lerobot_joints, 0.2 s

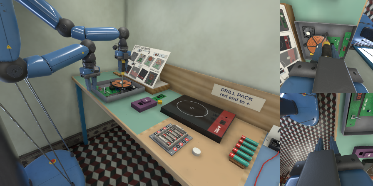R joints -16 -12 117 0 -105 -82, 349 -138 972, 0 0 -100, 99 15 0, 24. L joints -32 44 52 0 -95 -65, 588 -97 1041, 0 0 -100, -99 12 0, 30. Torso joints 845. Base. Camera 80 -839 1295, 61 67 -43, 76 -65 7
{"right_j1.pos": -16.2, "right_j2.pos": -11.6, "right_j3.pos": 117.0, "right_j4.pos": -0.1, "right_j5.pos": -105.2, "right_j6.pos": -82.3, "right_grip.pos": 26, "left_j1.pos": -31.7, "left_j2.pos": 43.5, "left_j3.pos": 51.8, "left_j4.pos": -0.2, "left_j5.pos": -95.2, "left_j6.pos": -65.2, "left_grip.pos": 32, "t1.pos": 845.0, "forward.pos": 0.0, "left.pos": 0.0, "turn_left.pos": 0.0}

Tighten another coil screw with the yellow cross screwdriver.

{"right_j1.pos": -16.1, "right_j2.pos": -11.4, "right_j3.pos": 116.8, "right_j4.pos": -0.1, "right_j5.pos": -105.3, "right_j6.pos": -82.3, "right_grip.pos": 26, "left_j1.pos": -31.7, "left_j2.pos": 43.8, "left_j3.pos": 50.3, "left_j4.pos": -0.3, "left_j5.pos": -94.4, "left_j6.pos": -95.6, "left_grip.pos": 0, "t1.pos": 844.8, "forward.pos": 0.1, "left.pos": 0.0, "turn_left.pos": 0.0}
